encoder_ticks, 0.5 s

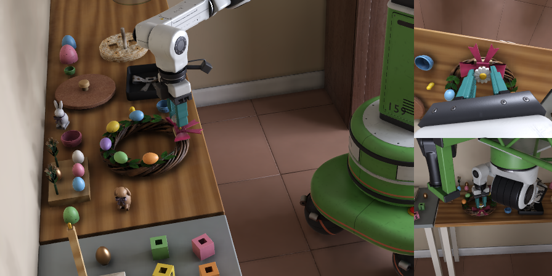R joints -106 -58 98 85 -122 94 -155, 777 -220 88, 0 0 -100, 31 95 0, 34. Torso joints 501. Base. Camera 1746 916 1117, -55 -59 -60, -69 72 -7
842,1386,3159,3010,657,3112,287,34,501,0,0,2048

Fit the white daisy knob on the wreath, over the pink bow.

842,1400,3164,3003,642,3109,278,29,501,0,0,2048
